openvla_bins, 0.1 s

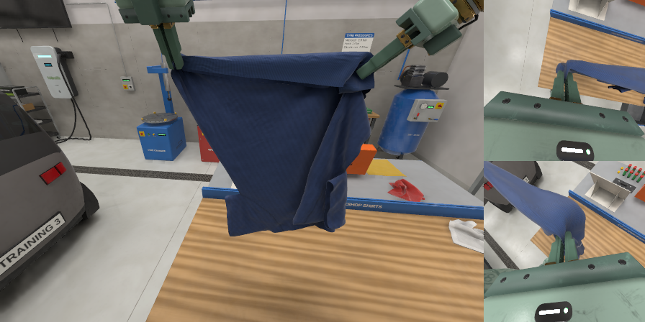R 239 -173 368, -49 39 78, 72 -32 61, 5. L -135 -202 388, 5 59 80, 99 5 -10, 4. Base. Head 6 29. Camera 1640, 0 -88 -48

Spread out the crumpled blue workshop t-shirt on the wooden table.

128 129 128 127 127 122 0 128 129 128 128 128 128 5 128 128 128 128 128
